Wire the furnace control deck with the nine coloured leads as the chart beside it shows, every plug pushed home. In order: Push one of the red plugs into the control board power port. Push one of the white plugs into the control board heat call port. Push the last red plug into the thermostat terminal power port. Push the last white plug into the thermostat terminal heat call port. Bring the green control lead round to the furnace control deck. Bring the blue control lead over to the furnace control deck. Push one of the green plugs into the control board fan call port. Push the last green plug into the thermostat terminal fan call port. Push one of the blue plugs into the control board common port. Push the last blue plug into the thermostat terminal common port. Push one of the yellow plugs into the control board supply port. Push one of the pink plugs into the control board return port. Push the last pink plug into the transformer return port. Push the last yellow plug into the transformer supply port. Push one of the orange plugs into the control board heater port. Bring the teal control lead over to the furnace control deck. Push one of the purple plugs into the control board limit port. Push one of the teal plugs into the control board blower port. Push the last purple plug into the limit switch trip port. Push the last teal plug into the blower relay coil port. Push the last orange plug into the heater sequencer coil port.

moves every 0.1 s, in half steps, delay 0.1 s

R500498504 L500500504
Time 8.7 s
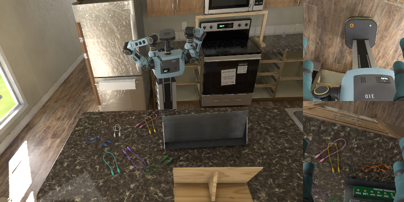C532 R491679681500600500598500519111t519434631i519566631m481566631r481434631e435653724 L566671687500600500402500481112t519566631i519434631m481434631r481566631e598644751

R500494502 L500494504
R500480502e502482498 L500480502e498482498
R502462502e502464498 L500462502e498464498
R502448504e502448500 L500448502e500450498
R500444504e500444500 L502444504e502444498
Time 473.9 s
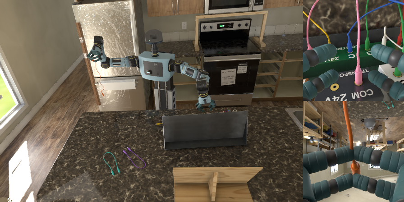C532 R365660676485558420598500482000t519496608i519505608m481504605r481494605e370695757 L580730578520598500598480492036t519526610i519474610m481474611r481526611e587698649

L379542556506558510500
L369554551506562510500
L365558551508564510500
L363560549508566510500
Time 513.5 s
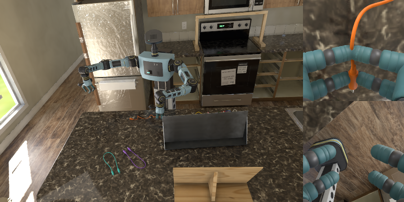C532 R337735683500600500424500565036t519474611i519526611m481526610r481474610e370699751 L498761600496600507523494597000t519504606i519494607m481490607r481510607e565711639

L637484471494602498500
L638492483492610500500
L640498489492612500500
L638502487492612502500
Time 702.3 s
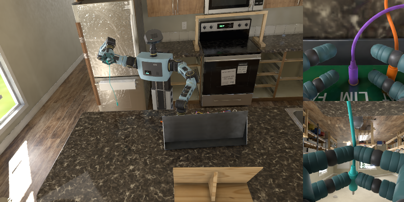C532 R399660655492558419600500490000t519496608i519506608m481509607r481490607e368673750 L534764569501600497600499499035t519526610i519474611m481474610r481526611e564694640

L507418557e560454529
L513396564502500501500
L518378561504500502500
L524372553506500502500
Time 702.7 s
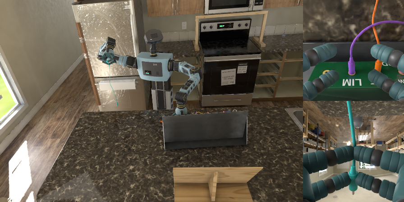C532 R399660655492558419600500490000t519496608i519506608m481509607r481490607e368673751 L536751577501600496600499499035t519526610i519474611m481475610r481526611e573688644

L526374543508500501500i500500499
L523388533
L520412525506500500500
L512438518
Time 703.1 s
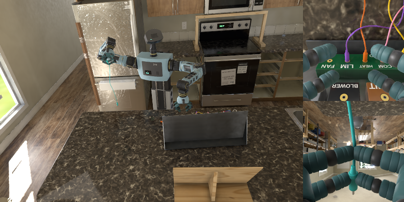C532 R399660655492558419600500490000t519496608i519506608m481509607r481490607e368673750 L539732584500600499600500499035t519526610i519474610m481475610r481526611e580682649

L508464512
hold
hold
L501498503
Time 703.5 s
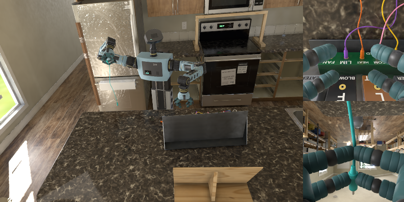C532 R399660655492558419600500490000t519496608i519506608m481509607r481490607e368673750 L541726585499600500600501499035t519526610i519474610m481475610r481526611e581681650

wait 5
B500500501
B500501503
B500503506
B500504509
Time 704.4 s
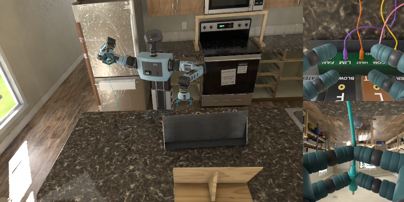C532 R399660655493558419600500491000t519496608i519506608m481509607r481490607e368673750 L541726586500600500600500499035t519526610i519474610m481475610r481526611e582680650

B500505511
B501506513
B501506514
B500507515
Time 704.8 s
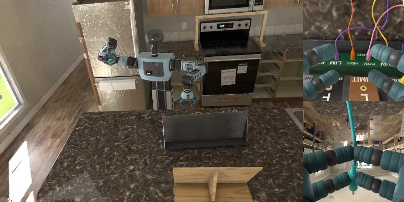C532 R404660651495558419600500494000t519496608i519506608m481509607r481490607e370673745 L548726586500600500600500503035t519526610i519474610m481475610r481526611e586680652

B500507516
B500507517
B500507517
B500507516
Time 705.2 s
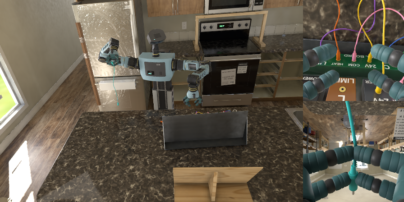C532 R412660646499558418600500499000t519496608i519506608m481509607r481490607e373673738 L559726588500600500600500507035t519526610i519474610m481475610r481526611e594681656

B501506514
B501505512
B500505511
B500504509
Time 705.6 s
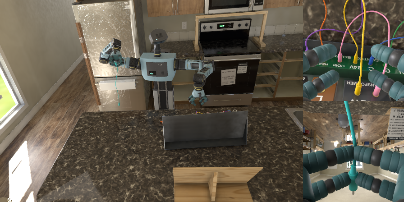C532 R419660641503558419600500503000t519496608i519506608m481509607r481490607e376673731 L568726590499600500599501512035t519526610i519474610m481475610r481526611e600681659

B500502506
hold
B500502503
B500505511
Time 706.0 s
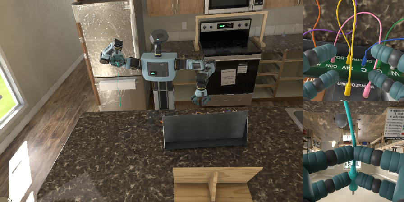C532 R422660639504558419600500505000t519496608i519506608m481509607r481490607e377673729 L572726591499600500599501514035t519526610i519474610m481475610r481526611e602681661

B500510522
B501514534
B501519544
B500524554
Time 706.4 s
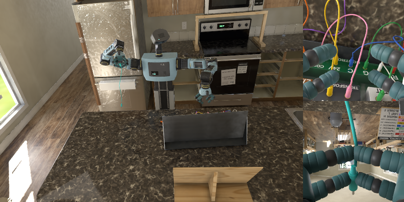C532 R431660634510558419599499511000t519496608i519506608m481509607r481490607e382673720 L584725595500600500598500520035t519526610i519474610m481475610r481526611e611680666

B500527561
B500529568
B500531573
B499533576
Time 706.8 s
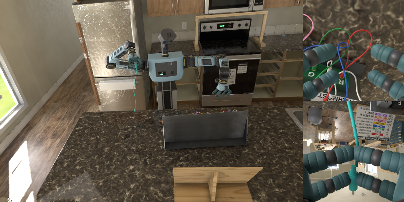C532 R463660620524558422596500529000t519496608i519506608m481509607r481490607e398673696 L621726610500600500593500537035t519526610i519474610m481475610r481526611e634681685

B499534577
B500533577
B500532574
B500530569
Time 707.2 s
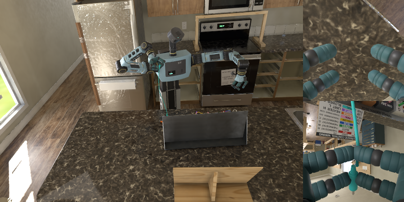C532 R507660612541558430586500551000t519496608i519506608m481509607r481490607e426673671 L663726639499600500582501558035t519526610i519474610m481475610r481526611e657681715

B500527563
B500524556
B500520546
B500516536
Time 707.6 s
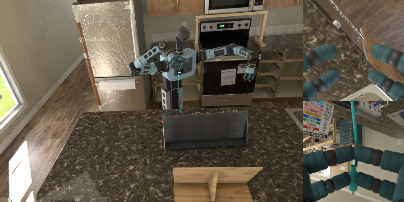C532 R544660613554558439575500566000t519496608i519506608m481509607r481490607e452673655 L691726670499600500569501573035t519526610i519474610m481475610r481526611e671681743

B500511525
B500506513
hold
hold
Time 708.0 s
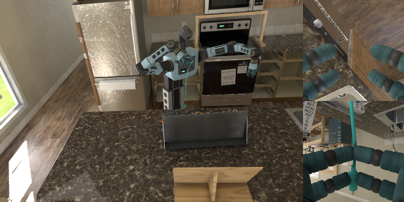C532 R559660616559558444569500572000t519496608i519506608m481509607r481490607e464673650 L701726684499600500563501578035t519526610i519474610m481475610r481526611e675680756

hold
hold
hold
hold
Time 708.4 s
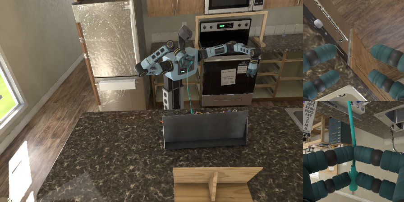C532 R558660616559558444569500572000t519496608i519506608m481509607r481490607e464673650 L700726684500600500563500578035t519526610i519474610m481475610r481526611e675680756

hold
hold
hold
E494501
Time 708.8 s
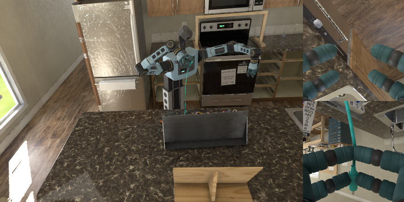C532 R558660616559558444569500572000t519496608i519506608m481509607r481490607e464673650 L701726684499600500563500578035t519526610i519474610m481475610r481526611e675681756

E475502
E446504
E414507
E385509
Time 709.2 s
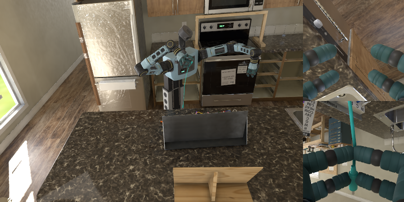C532 R558660616559558444569500572000t519496608i519506608m481509607r481490607e464673650 L701726684499600500563500578035t519526610i519474610m481475610r481526611e675681756

E363511
E349512
E345513
E352512
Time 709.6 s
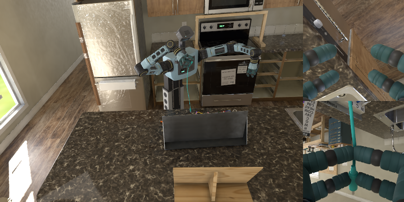C532 R558660616559558444569500572000t519496608i519506608m481509607r481490607e464673650 L701726684499600500563500578035t519526610i519474610m481475610r481526611e675681756

E368511
E392509
E424506
E457503
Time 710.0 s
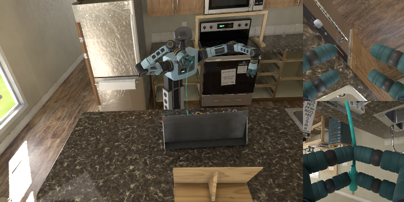C532 R558660616559558444569500572000t519496608i519506608m481509607r481490607e464673650 L701726684499600500563500578035t519526610i519474610m481475610r481526611e675681756

hold
hold
hold
hold
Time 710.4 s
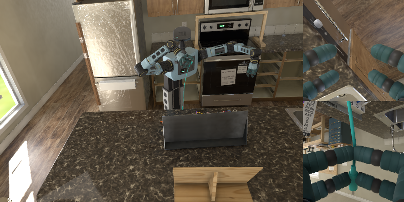C532 R558660616559558444569500572000t519496608i519506608m481509607r481490607e464673650 L701726684499600500563500578035t519526610i519474610m481475610r481526611e675681756

hold
hold
hold
hold
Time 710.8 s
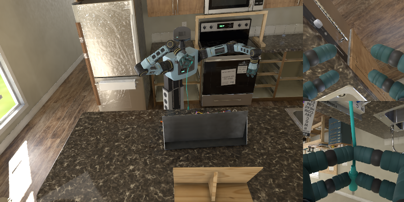C532 R558660616559558444569500572000t519496608i519506608m481509607r481490607e464673650 L701726684499600500563500578035t519526610i519474610m481475610r481526611e675681756

hold
hold
hold
hold
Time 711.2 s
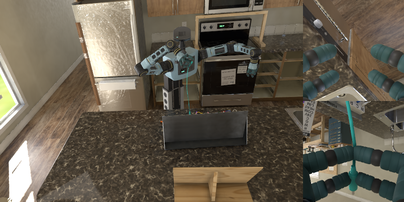C532 R558660616559558444569500572000t519496608i519506608m481509607r481490607e464673650 L701726684499600500563500578035t519526610i519474610m481475610r481526611e675681756

hold
hold
hold
hold
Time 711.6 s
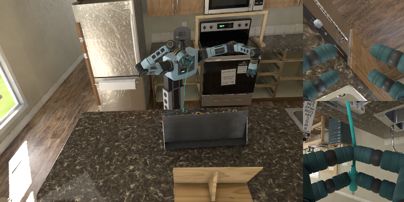C532 R558660616559558444569500572000t519496608i519506608m481509607r481490607e464673650 L701726684499600500563500578035t519526610i519474610m481475610r481526611e675681756

hold
hold
hold
hold
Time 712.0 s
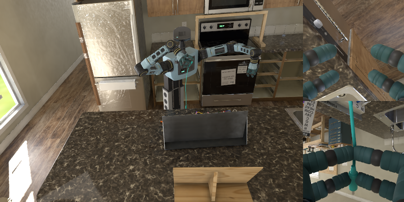C532 R558660616559558444569500572000t519496608i519506608m481509607r481490607e464673650 L701726684499600500563500578035t519526610i519474610m481475610r481526611e675681756

hold
hold
hold
hold
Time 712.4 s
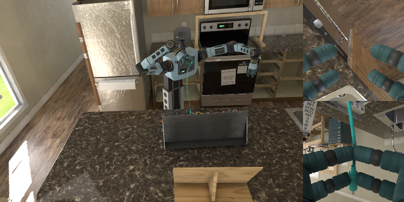C532 R558660616559558444569500572000t519496608i519506608m481509607r481490607e464673650 L701726684499600500563500578035t519526610i519474610m481475610r481526611e675681756

hold
hold
hold
hold
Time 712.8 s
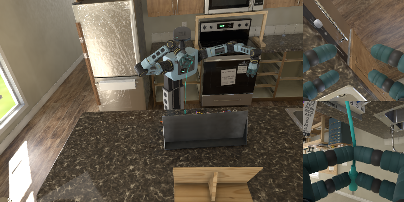C532 R558660616559558444569500572000t519496608i519506608m481509607r481490607e464673650 L701726684499600500563500578035t519526610i519474610m481475610r481526611e675681756

hold
hold
hold
hold
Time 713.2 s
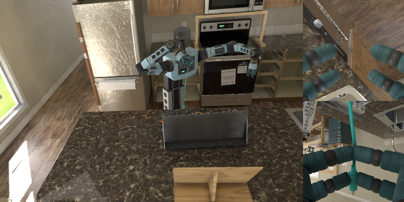C532 R558660616559558444569500572000t519496608i519506608m481509607r481490607e464673650 L701726684499600500563500578035t519526610i519474610m481475610r481526611e675681756

hold
hold
hold
hold
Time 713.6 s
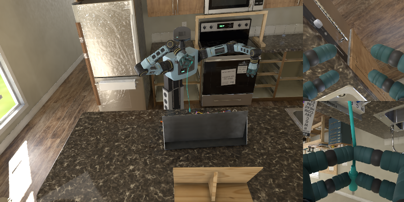C532 R558660616559558444569500572000t519496608i519506608m481509607r481490607e464673650 L701726684499600500563500578035t519526610i519474610m481475610r481526611e675681756

hold
hold
hold
hold
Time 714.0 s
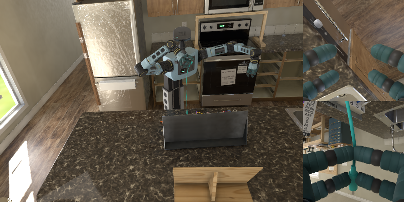C532 R558660616559558444569500572000t519496608i519506608m481509607r481490607e464673650 L701726684499600500563500578035t519526610i519474610m481475610r481526611e675681756

hold
hold
hold
hold
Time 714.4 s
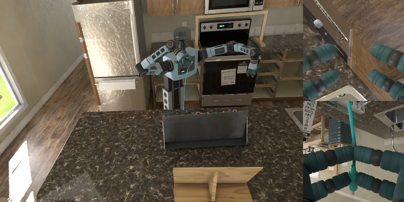C532 R558660616559558444569500572000t519496608i519506608m481509607r481490607e464673650 L701726684499600500563500578035t519526610i519474610m481475610r481526611e675681756

hold
hold
hold
hold
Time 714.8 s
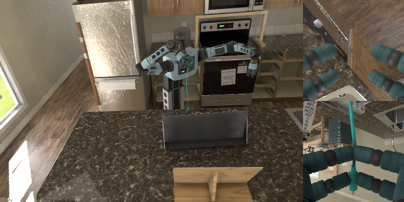C532 R558660616559558444569500572000t519496608i519506608m481509607r481490607e464673650 L701726684499600500563500578035t519526610i519474610m481475610r481526611e675681756

hold
hold
hold
hold
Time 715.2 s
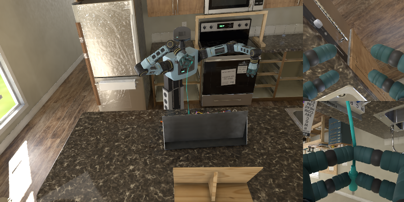C532 R558660616559558444569500572000t519496608i519506608m481509607r481490607e464673650 L701726684499600500563500578035t519526610i519474610m481475610r481526611e675681756

hold
hold
hold
hold
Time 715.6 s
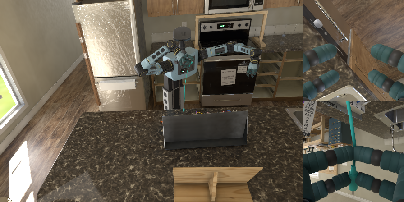C532 R558660616559558444569500572000t519496608i519506608m481509607r481490607e464673650 L701726684499600500563500578035t519526610i519474610m481475610r481526611e675681756

hold
hold
hold
hold
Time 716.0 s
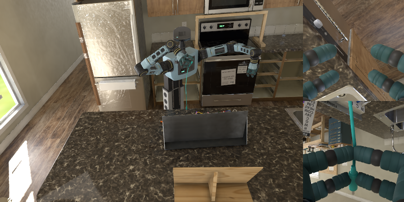C532 R558660616559558444569500572000t519496608i519506608m481509607r481490607e464673650 L701726684499600500563500578035t519526610i519474610m481475610r481526611e675681756

hold
hold
hold
hold
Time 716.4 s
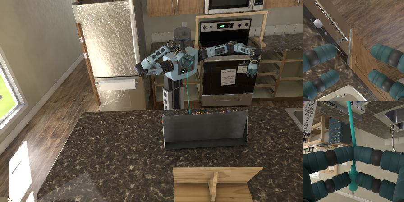C532 R558660616559558444569500572000t519496608i519506608m481509607r481490607e464673650 L701726684499600500563500578035t519526610i519474610m481475610r481526611e675681756

hold
hold
hold
hold
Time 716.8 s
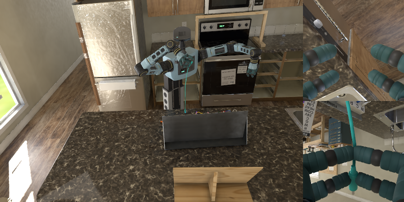C532 R558660616559558444569500572000t519496608i519506608m481509607r481490607e464673650 L701726684499600500563500578035t519526610i519474610m481475610r481526611e675681756

hold
hold
hold
hold
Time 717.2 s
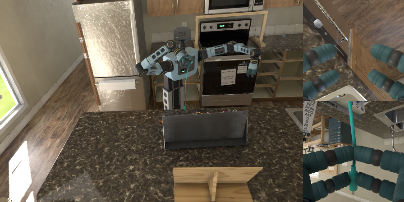C532 R558660616559558444569500572000t519496608i519506608m481509607r481490607e464673650 L701726684499600500563500578035t519526610i519474610m481475610r481526611e675681756

hold
hold
hold
hold
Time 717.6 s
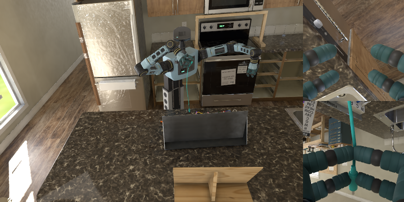C532 R558660616559558444569500572000t519496608i519506608m481509607r481490607e464673650 L701726684499600500563500578035t519526610i519474610m481475610r481526611e675681756

hold
hold
hold
hold
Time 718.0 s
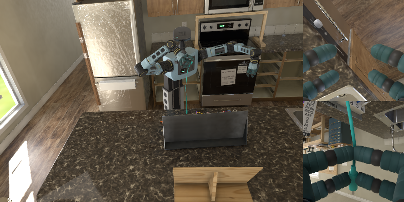C532 R558660616559558444569500572000t519496608i519506608m481509607r481490607e464673650 L701726684499600500563500578035t519526610i519474610m481475610r481526611e675681756

hold
hold
hold
hold
